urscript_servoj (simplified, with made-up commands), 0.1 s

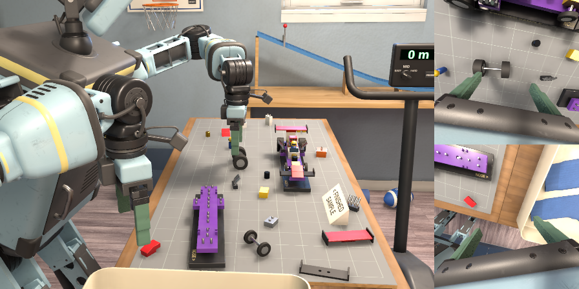R joints 126 74 -85 133 104 -100 22, 345 -317 157, 0 0 -100, 61 -79 0, 110. L joints 138 59 -115 122 -81 80 65, 414 272 88, 0 -1 -100, 9 -100 1, 102. Torso joints 438. Base. Camera 632 -934 528, -21 92 -34, 98 22 -1
right: servoj([2.2049, 1.2963, -1.4894, 2.3220, 1.8238, -1.7457, 0.3925])
right: rq_move(0)
left: servoj([2.4035, 1.0229, -2.0101, 2.1361, -1.4116, 1.3946, 1.1382])
left: rq_move(18)
set_torso([0.438])
set_base([0.000, 0.000, 0.0000])

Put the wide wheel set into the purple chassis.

right: servoj([2.2028, 1.2970, -1.4913, 2.3204, 1.8219, -1.7454, 0.3899])
left: servoj([2.4001, 1.1087, -2.0255, 2.1253, -1.4406, 1.4115, 1.1823])
